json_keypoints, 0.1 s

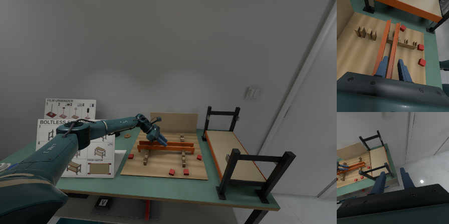R 406 -326 449, 75 14 -65, 21 -98 2, 40. L 593 261 94, 20 -67 -71, -94 -33 5, 28. Base. Head 23 27. Camera 113 36 573, 82 35 -45, 39 -92 0
{"right": {"points": [316.1, -343.7, 526.7, 399.6, -297.2, 448.3, 412.1, -355.7, 449.6]}, "left": {"points": [568.9, 342.3, 179.5, 570.7, 253.5, 95.4, 615.7, 269.3, 93.2]}, "base": [0.0, 0.0, 0.000], "head": [0.402, 0.470]}

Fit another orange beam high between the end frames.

{"right": {"points": [316.2, -343.7, 526.7, 399.7, -297.2, 448.3, 412.1, -355.7, 449.6]}, "left": {"points": [576.0, 325.9, 160.8, 576.7, 235.8, 78.0, 621.7, 251.5, 75.1]}}
